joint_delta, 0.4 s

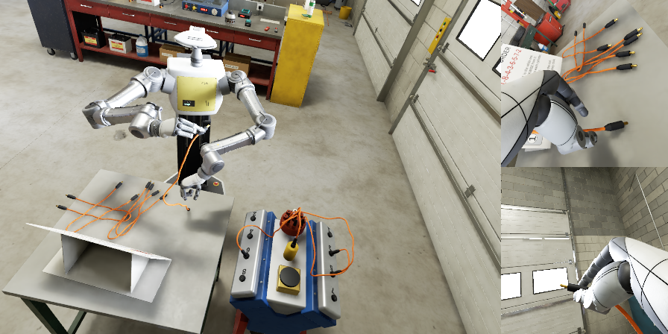R joints 71 53 -41 97 111 -12 19, 741 -37 552, 9 96 -26, 67 13 73, 0, tips 17 40 134, 17 60 135, 7 48 68, -12 47 60. L joints 79 31 -77 86 91 -47 -28, 685 -70 124, 17 2 -98, 4 100 3, 16, tips 15 -28 134, 16 -73 135, 7 -47 80, -11 -43 71. Torso joints 774. Base. Camera 1633 -133 1200, -71 25 -66, 21 97 14

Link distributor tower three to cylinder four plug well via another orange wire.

R690611178566612747553500t506533484i507468482m500500500r500500500 L499505494513486509505499t500500500i500500500m500500500r500500500 B500500500
